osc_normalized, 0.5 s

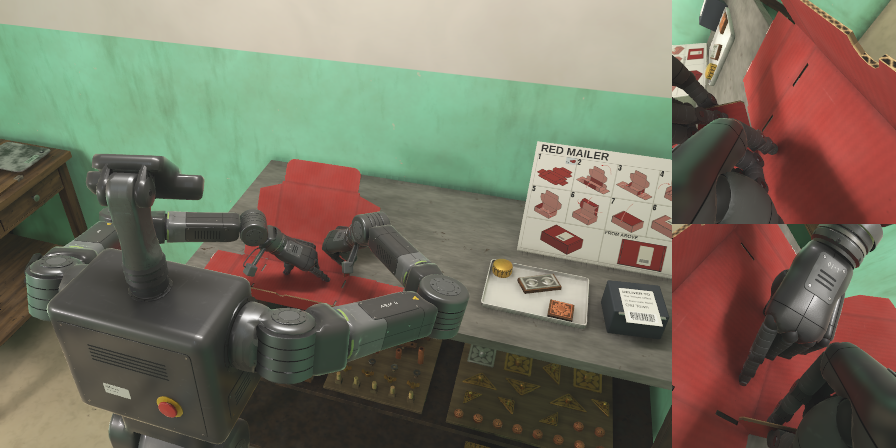R 559 -129 905, 36 -5 -93, 15 99 0, 0, tips 12 30 123, 19 40 121, 7 45 63, -10 43 56, -22 42 50. L 538 -33 852, 38 2 -92, -5 100 0, 69, tips 12 10 123, 12 -104 124, 6 -44 70, -10 -41 62, -21 -39 56. Base. Camera -594 -537 1944, 75 28 -60, 33 -94 -3

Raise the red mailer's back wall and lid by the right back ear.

[-0.102, 0.044, -0.071, -0.020, -0.078, -0.198, 1.00, 0.000, 0.000, 0.000, 0.000, 0.000, 0.000, 0.000, 0.000, 0.000, 0.000, 0.000, 0.000, 0.000, 0.000, 0.000, -0.002, 0.000, 0.001, 0.000, 0.000, 0.000, -0.38, 0.000, 0.015, -0.005, -0.001, -0.016, -0.007, 0.003, 0.000, 0.010, 0.000, 0.000, 0.008, -0.002, -0.005, 0.000, 0.000, 0.000, 0.000]
